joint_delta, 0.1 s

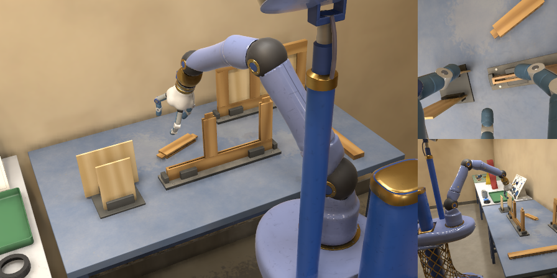R joints -34 29 -20 90 21 38 141, 621 211 227, 39 19 -90, -65 -64 -42, 78, tips 0 -47 146, 41 23 146, -41 23 146. Torso joints 592. Base. Camera -772 689 1106, 77 -33 -55, -42 -90 -5

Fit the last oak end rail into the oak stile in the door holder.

R479549447391491626649500t500500500i500500500m500500500 B500500500
